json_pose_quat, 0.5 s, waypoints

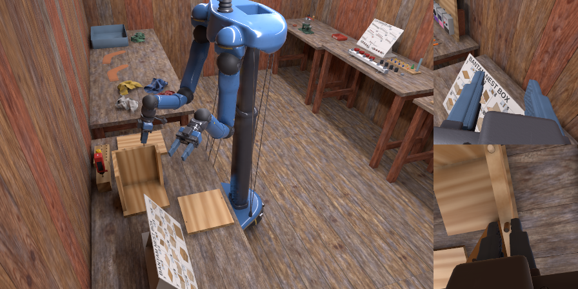R 513 135 302, 25 0 -97, 1 -100 0, 14. L 413 556 499, 67 69 -27, 72 -70 0, 50. Base. Camera 587 1560 1300, -26 -76 -60, -95 31 2
{"right": {"position": [0.513, 0.135, 0.302], "rotation": [0.000, 0.992, 0.003, 0.129], "gripper": 0.014}, "left": {"position": [0.413, 0.556, 0.499], "rotation": [0.235, -0.733, -0.310, -0.557], "gripper": 0.050}, "base": [0.000, 0.000, 0.000]}

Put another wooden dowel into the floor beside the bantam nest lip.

{"right": {"position": [0.514, 0.135, 0.306], "gripper": 0.000}}
